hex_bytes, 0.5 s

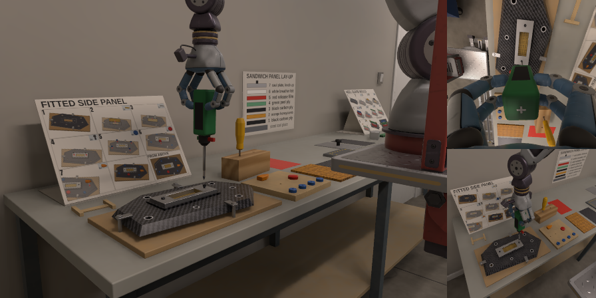R -44 65 857, -1 100 -1, -78 0 62, 36, tips 18 -26 130, 18 26 130, -18 26 131, -18 -25 130. Camera 311, 0 18 98, 100 0 0

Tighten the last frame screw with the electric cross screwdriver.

81B7FD8908047DB801D65800800800800800800800800800800800800
